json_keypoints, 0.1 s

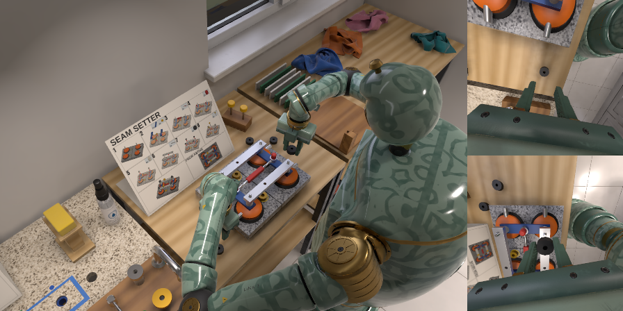R 325 -187 201, 0 0 -100, -100 2 0, 31. L 395 156 140, 0 0 -100, -97 26 0, 38. Base. Camera 114 613 1123, 30 -57 -77, -87 -49 2
{"right": {"points": [325.4, -187.1, 320.9, 350.6, -187.6, 200.8, 299.6, -186.5, 200.9]}, "left": {"points": [395.3, 156.5, 260.4, 367.3, 163.4, 140.3, 423.2, 148.6, 140.4]}, "base": [0.0, 0.0, 0.000]}

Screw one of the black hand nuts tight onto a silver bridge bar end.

{"right": {"points": [326.9, -184.5, 314.5, 349.0, -184.3, 194.4, 304.1, -184.6, 194.5]}, "left": {"points": [394.9, 155.9, 260.8, 367.0, 162.8, 140.8, 422.9, 148.0, 140.9]}}
